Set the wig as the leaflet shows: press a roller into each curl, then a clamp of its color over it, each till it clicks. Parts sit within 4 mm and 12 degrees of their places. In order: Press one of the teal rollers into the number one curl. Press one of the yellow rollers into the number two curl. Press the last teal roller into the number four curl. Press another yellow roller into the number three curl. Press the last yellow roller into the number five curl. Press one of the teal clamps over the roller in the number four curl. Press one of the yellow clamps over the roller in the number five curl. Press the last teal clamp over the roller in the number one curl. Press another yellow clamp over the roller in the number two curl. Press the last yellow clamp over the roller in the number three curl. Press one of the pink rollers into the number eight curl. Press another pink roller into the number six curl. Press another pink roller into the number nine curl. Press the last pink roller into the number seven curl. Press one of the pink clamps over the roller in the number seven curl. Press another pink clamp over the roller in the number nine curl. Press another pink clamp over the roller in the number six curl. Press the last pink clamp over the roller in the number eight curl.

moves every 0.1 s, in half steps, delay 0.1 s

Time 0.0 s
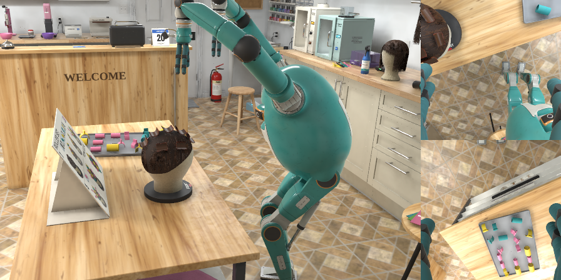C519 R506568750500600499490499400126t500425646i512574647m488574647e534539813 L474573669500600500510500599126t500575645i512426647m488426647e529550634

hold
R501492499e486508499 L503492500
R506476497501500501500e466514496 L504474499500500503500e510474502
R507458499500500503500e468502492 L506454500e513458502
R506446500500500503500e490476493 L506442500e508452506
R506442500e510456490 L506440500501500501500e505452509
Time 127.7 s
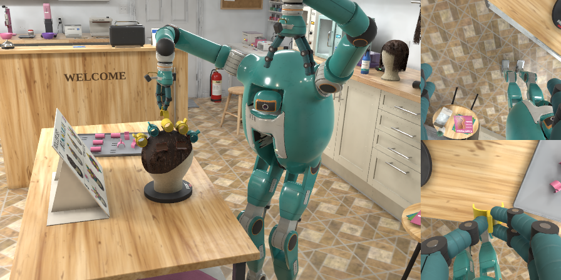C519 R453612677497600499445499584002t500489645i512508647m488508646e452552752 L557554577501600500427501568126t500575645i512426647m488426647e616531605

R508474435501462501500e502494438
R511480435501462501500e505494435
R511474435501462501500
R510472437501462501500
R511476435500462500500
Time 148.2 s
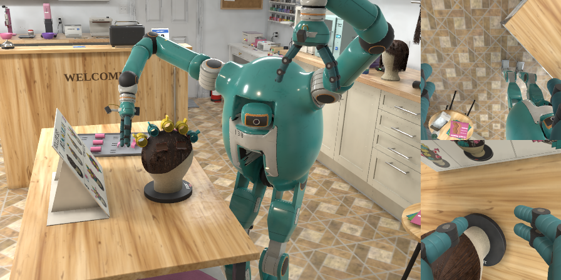C519 R422636636500588453476546586053t500465645i512534647m488535647e435559731 L561554528501600500416500554126t500575645i512426647m488426647e614530566

hold
hold
hold
hold
hold
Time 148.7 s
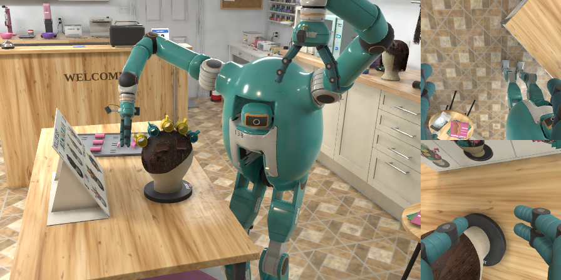C519 R422636635500588453476546586053t500465645i512534647m488535647e435559731 L561554527501600500416500554126t500575645i512426647m488426647e614530566

hold
R490504512503500500500
R480506529506500500500
R470510544507502499500
R463514554510502499500
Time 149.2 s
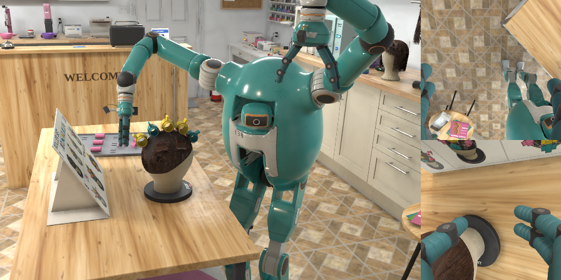C519 R418638640500590456476543587053t500465645i512534647m488535647e437558733 L561554527501600500416500554126t500575645i512426647m488426647e614530566

R452518566514502498500
R445520576516502499500
R442520581517502501500
R442520581518504499500
R442520581517504498500
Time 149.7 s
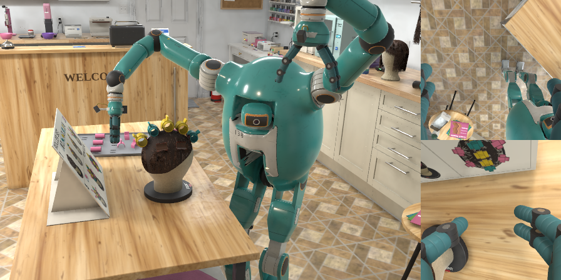C519 R403643661500595469479530593053t500465645i512534647m488535647e439557736 L561554527501600500416500554126t500575645i512426647m488426647e614530566

R442522581518502499500
R442522581517502501500
R442522581517502501500
R440522583517502501500
R442522581518504499500
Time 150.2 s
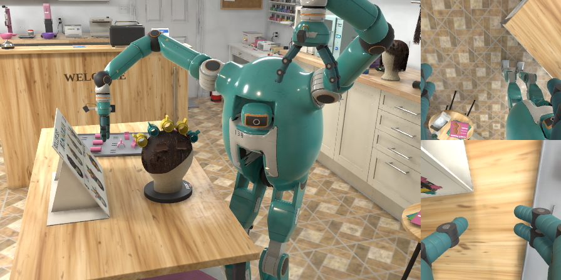C519 R387649683500599484481516597053t500465645i512534647m488535647e438558735 L561554527501600500416500554126t500575645i512426647m488426647e614530566

R442520578517504501500
R443520574517502501500
R454524565514502501500
R463526551511502500500
R473524536507502502500
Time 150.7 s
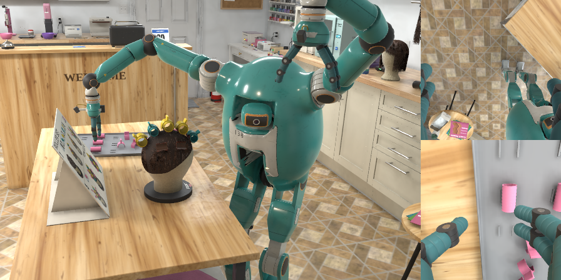C519 R373655702501600497484503599053t500465645i512534647m488535647e433562729 L561554527501600500416500554126t500575645i512426647m488426647e614530566

R485522522504500502500
R494514511504500502500
hold
hold
hold
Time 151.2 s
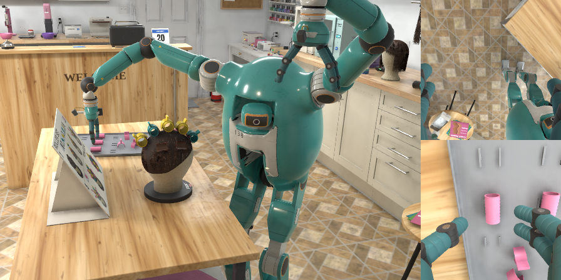C519 R371658705500600500484500599053t500465645i512534647m488535647e432564728 L561554527501600500416500554126t500575645i512426647m488426647e614530566

R501512501t500504500i500496500m500496500
R503526503500502500500t500505500i500495500m500495500
R503536503500504500500i500495500m500495500
R503536503499504501500t500505500i500495500m500495500
R503534500t500504500i500495500m500495500
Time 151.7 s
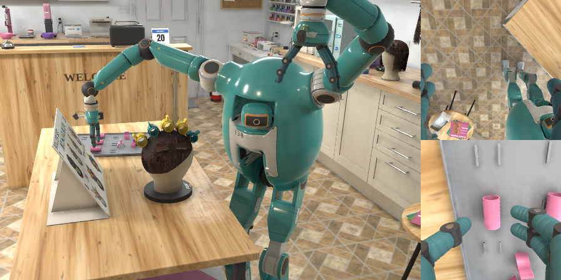C519 R372665706500600500486500599043t500470645i512529647m488530647e430566726 L560554527501600500416500554126t500575645i512426647m488426647e614530566

R503528500t500504500i500495500m500495500
R500522500t500504500i500495500m500495500
R499516501t500504500i500495500m500495500
R500510500t500504500i500495500m500495500
Rt500504500i500495500m500495500
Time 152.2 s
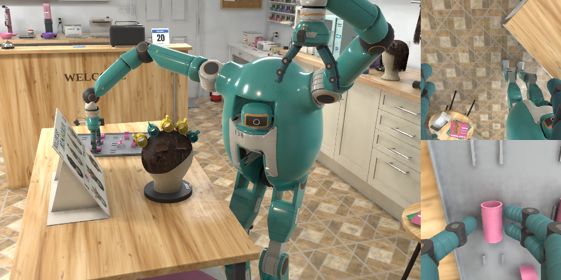C519 R372671706500600500486500599029t500476645i512522647m488522647e429568725 L560554527501600500416500554126t500575645i512426647m488426647e614530566

R500500500t500504500i500495500m500495500
Rt500504500i500495500m500495500
Rt500504500i500495500m500495500
R500496500t500499500i500499500m500498500
R500482500t500511496i500491497m500491497
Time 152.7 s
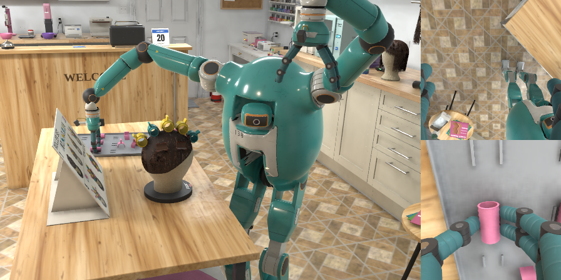C519 R372670706499600500486500599021t500479646i512517647m488517647e429568725 L561554527501600500416500554126t500575645i512426647m488426647e614530566

R501464499t500523489i500482492m500483492
R503444497t500532483i500476488m500476488
R506430492501500499500t500530484m500477489
R518422475503500497500i500476489
R534424455502498496500m500477489
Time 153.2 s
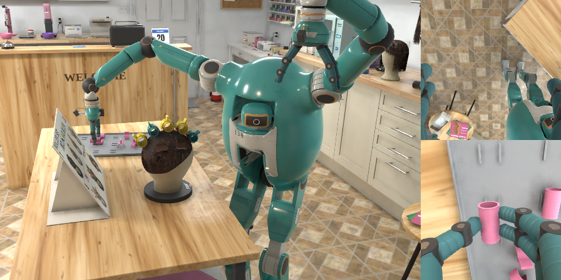C519 R374655703500600501486499599017t500482644i512515646m488515646e434561730 L561554527501600500416500554126t500575645i512426647m488426647e614530566

R546430438503496494500
R552436430506496495500
R554440429506496495500
R554442426506496495500
R554444426506496495500
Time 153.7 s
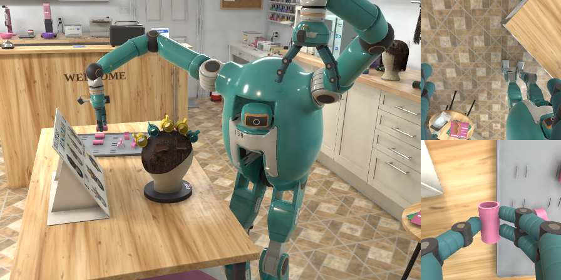C519 R388637685504600505482496598017t500482644i512515646m488515646e437557732 L561554527501600500416500554126t500575645i512426647m488426647e614530566

R555442424507494493500
R555444424509494495500
R554444423509494495500
R555446424509494495500
R557446423510494496500
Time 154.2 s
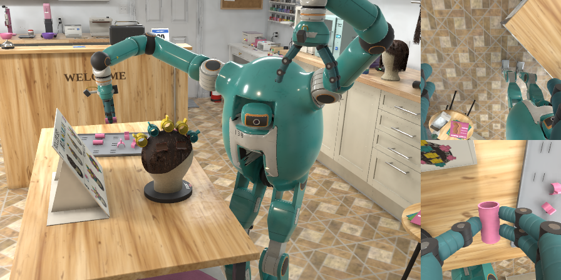C519 R403622665507599513476489597017t500482644i512515646m488515646e431560724 L561554527501600500416500554126t500575645i512426647m488426647e614530566

R557446423511494498500
R557448423513494496500e470510424 Le499500499
R558450422513494496500
R558450422513494499500
R558454422514494501500e486496399
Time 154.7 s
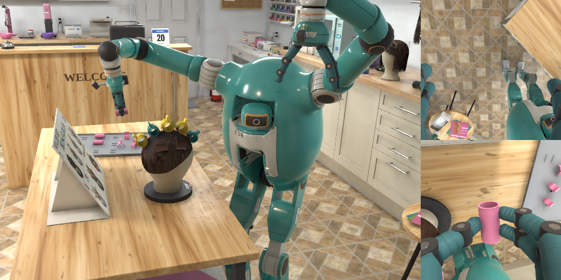C519 R419607645508597525471479593017t500482644i512515646m488515646e424563703 L561554527501600500416500554126t500575645i512426647m488426647e614530566

R560456423516494499500e501464398
R560456423515494502500e518436396
R561456422518492505500e531430395
R565460420518492508500e543434390
R568466421518492508500e558432386
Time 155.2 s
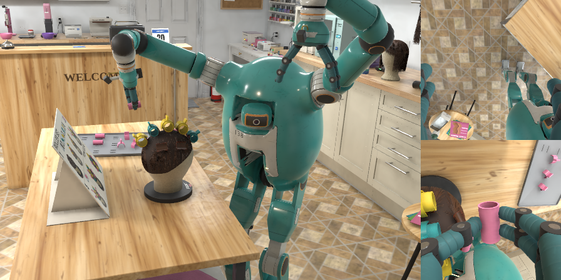C519 R436596624503591541466463586017t500482644i512515646m488515646e429548674 L561554527501600500416501554126t500575645i512426647m488426647e614530565

R570470419521490511500e574436388
R573478419522490515500e591444380
R577488421522490518500e607454382
R579498424522488521500e622468384
R581514431520486525500e629486392
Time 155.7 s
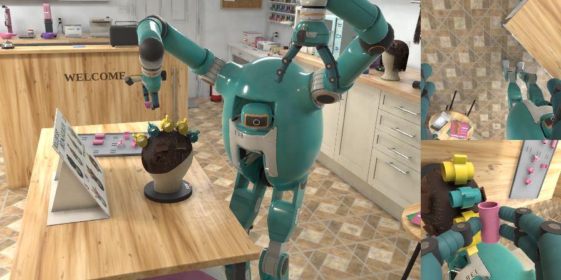C519 R455591603486580558465441573017t500482644i512515646m488515646e455535642 L561554527501600500416500554126t500575645i512426647m488426647e614530566

R580530439520486528500e631506403
R580544451519486529500e621526416
R579558459516486532500e609544426
R575570469512486530500e596554439
R569574480509486527500e584556452
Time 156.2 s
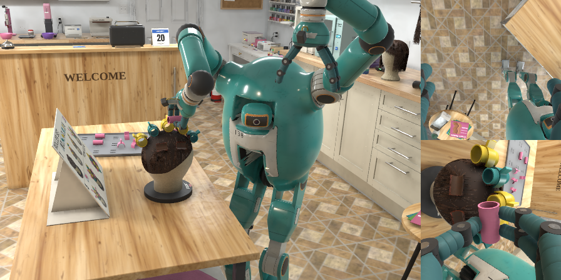C519 R476603590459562567476422557017t500482644i512515646m488515646e487543620 L561554527501600500416500554126t500575645i512426647m488426647e614530565

R553574495506488521500e559550467
R532568508504490516500e538536479
R509550516501494510500
R498532518
R495516513500500500500
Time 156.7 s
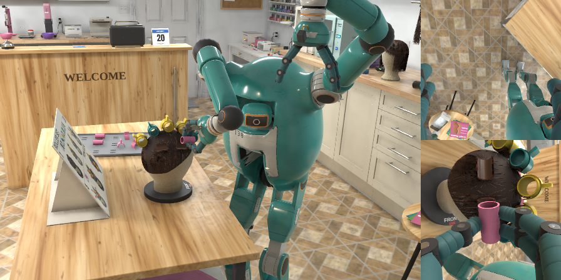C519 R483619592446553566483417553017t500482644i512515646m488515646e496551615 L561554527501600500416500554126t500575645i512426647m488426647e614530566

R497506506500500500500
R500502500
hold
R500500500
R495506507501498499500
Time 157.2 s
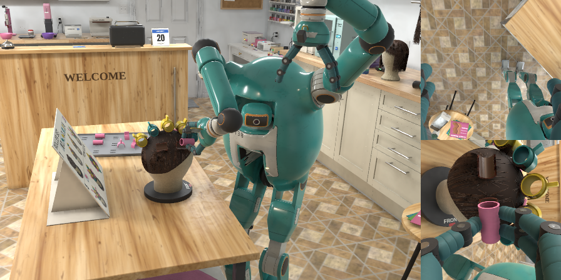C519 R483620593446553566483417553017t500482644i512515646m488515646e495551615 L561554527501600500416500554126t500575645i512426647m488426647e614530566

R489514515503496497500
R486518521504496496500
R485520522502496496500t500528486i500475488m500476489
R486518521
R488514517499502501500
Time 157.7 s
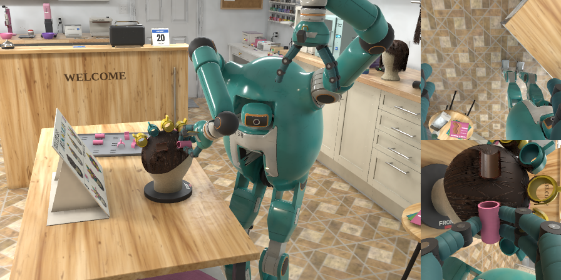C519 R480624598445553565479416551017t500482644i512515646m488515646e491549616 L560554527501600500416500554126t500575645i512426647m488426647e614530566

R490510512497504503500
R491510511496504504500
R490510512
R487512515
R487514515
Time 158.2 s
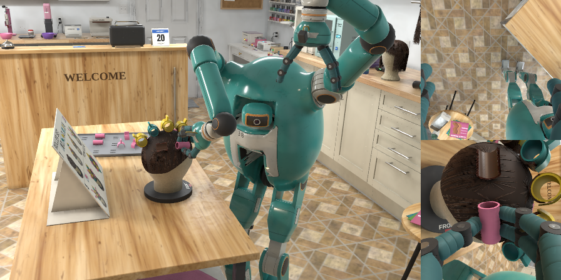C519 R479625599445553564482417554017t500482644i512516646m488516646e490548617 L561554527501600500416500554126t500575645i512426647m488426647e614530566

R487512515t500529485i500476489m500476489
hold
hold
hold
R487510512501502501500
hold
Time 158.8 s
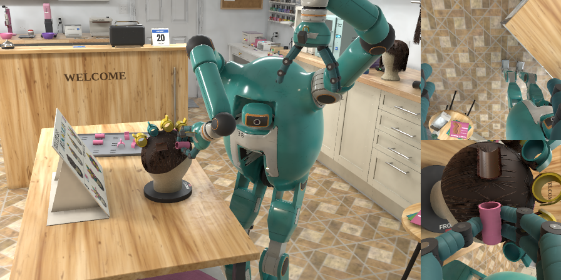C519 R478625599445553565482417554017t500483643i512517646m488517646e490548617 L561555527501600500416500554126t500575645i512426647m488426647e614530565

hold
R494506505
R500500497
R505496493
R506494492
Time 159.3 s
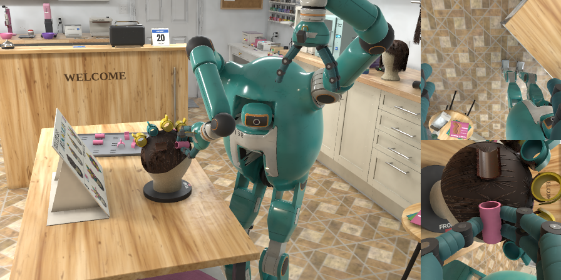C519 R478625599446553565483417553016t500484643i512517646m488517646e490549616 L560554527501600500416500554126t500575645i512426647m488426647e614530565

R507494490
hold
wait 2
R504500496t500523489i500478491m500479491
R503500497t500510496i500491497m500491497
Rt500499500i500501500m500501500
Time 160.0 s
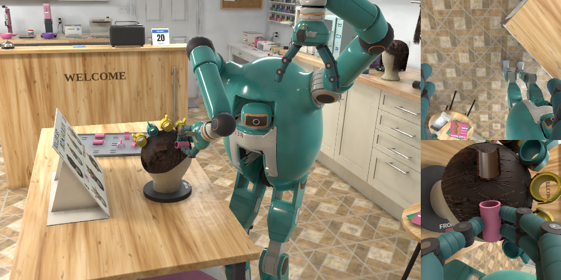C519 R479625599446553565483417553016t500484644i512517647m488517646e491549616 L561554527501600500416500554126t500575645i512426647m488426647e614530566

Rt500498500i500502500m500502500
Rt500497500i500502500m500502500
R504498496t500497500i500503500m500503500
R510490488t500489501i500511500m500511500
R518480478t500485501i500515499m500514499
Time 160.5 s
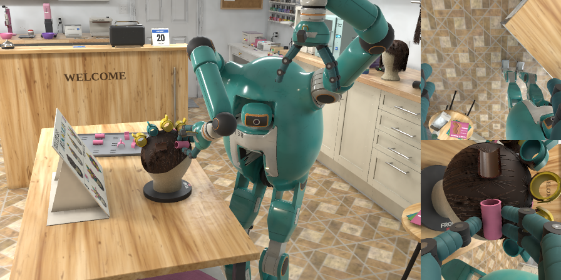C519 R480624597446553565483417553028t500478644i512522647m488523647e491550616 L561554527501600500416500554126t500575645i512426647m488426647e614530566

R521464470500500497500t500487501
R517448468500500492500t500492501m500507500
R485432492499500482500i500503500e478456523
R450424519498500472500e437428547
R425426537496502466500t500499500e411424563
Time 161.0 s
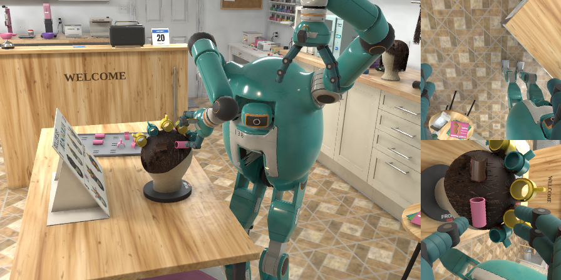C519 R478609594453560564473420554053t500465646i512534646m488534647e487541621 L561554527500600500416500554126t500575645i512426647m488426647e614530566

R415438541494502464500e408438569
R411442542493504466500
R411452542490504466500
R408468544489506464500
R403472546484508465500
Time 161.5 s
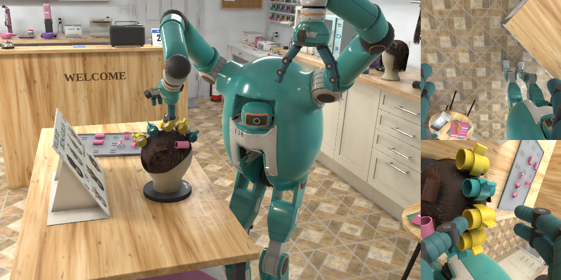C519 R455595605478577559450439562053t500464645i512535646m488534647e462529642 L561554527501600500416500554126t500575645i512426647m488426647e614530566

R402480550481508468500
R402490553481508471500e426506585
R403498554481508474500e439512584
R406504557478510477500
R407512561478510479500
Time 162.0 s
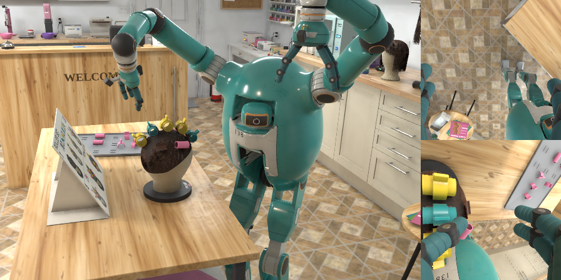C519 R429593619505590544443467575053t500464645i512535646m488534647e442532666 L561554527501600500416500554126t500575645i512426647m488426647e614530566

R408518566478510482500
R412524567479510484500
R418528570479512486500
R422530572479512489500
R425534575482512492500
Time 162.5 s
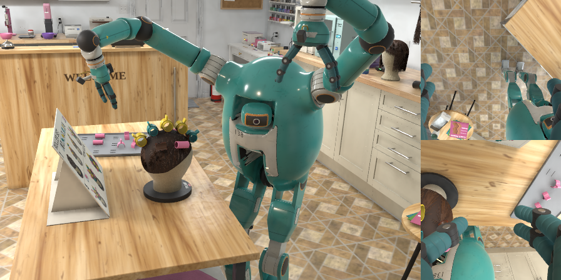C519 R406600637522595523448491585053t500464645i512535646m488534647e431542688 L561554527501600500416500554126t500575645i512426647m488426647e614530566

R429536576483512494500
R433538578483512497500e483546567
R437540582485512498500
R442542584486512499500
R444542584489512502500
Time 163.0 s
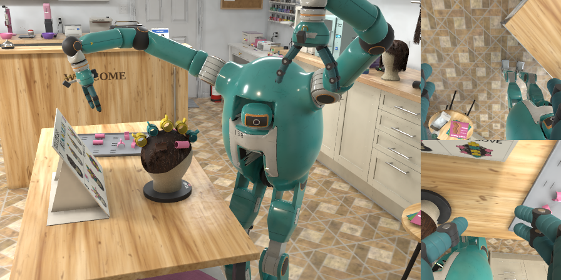C519 R388610659528596505458507591053t500464645i512535646m488534647e427553705 L560554527501600500416500554126t500575645i512426647m488426647e614530565

R450544587490512504500
R454544589490512504500
R455546590491512505500
R458546590494510505500
R464546593495510507500
